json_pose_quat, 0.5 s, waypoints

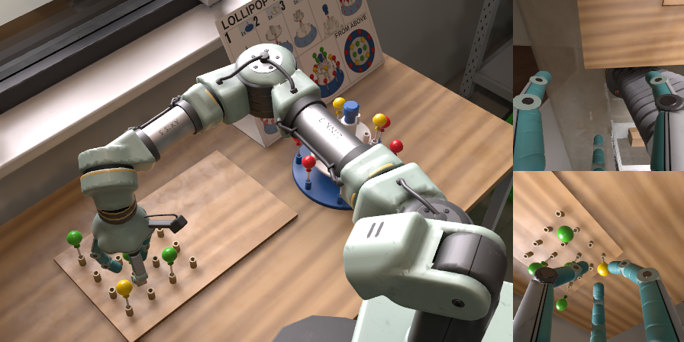R 500 -228 899, 0 0 -100, 21 98 0, 34, tips 0 -25 146, 22 13 146, -21 13 146. L 415 181 1103, 0 0 -100, 0 -100 0, 142, tips 0 82 147, 71 -41 147, -71 -41 147. Base. Camera 87 348 1887, 21 -64 -74, -95 -31 0
{"right": {"position": [0.500, -0.228, 0.899], "rotation": [0.002, -0.108, -0.994, 0.002], "gripper": 0.034, "thumb": [0.000, -0.025, 0.146], "index": [0.022, 0.013, 0.146], "middle": [-0.021, 0.013, 0.146]}, "left": {"position": [0.415, 0.181, 1.103], "rotation": [0.000, -1.000, 0.000, 0.001], "gripper": 0.142, "thumb": [0.000, 0.082, 0.147], "index": [0.071, -0.041, 0.147], "middle": [-0.071, -0.041, 0.147]}, "base": [0.000, 0.000, 0.000]}

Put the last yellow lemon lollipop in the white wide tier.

{"right": {"position": [0.513, -0.211, 0.887], "rotation": [-0.001, -0.107, -0.994, 0.000]}, "left": {"position": [0.414, 0.181, 1.103]}}
